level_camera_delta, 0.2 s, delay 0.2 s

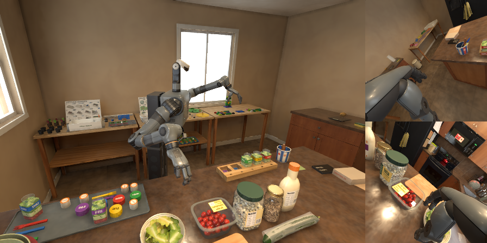R 3 500 687, 2 100 0, 48 -1 -88, 61, tips 17 8 124, 27 85 125, 6 86 125, -13 40 67. L 483 342 1619, 0 100 -1, -98 1 19, 96, tips 17 13 122, 29 -106 123, 6 -107 125, -18 -107 121. Base. Camera 701, 0 32 95, 100 -1 0

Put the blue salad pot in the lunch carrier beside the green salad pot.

R500500500500500500501t500500500i500501500m500500500r500500500 L500500500 B500500483
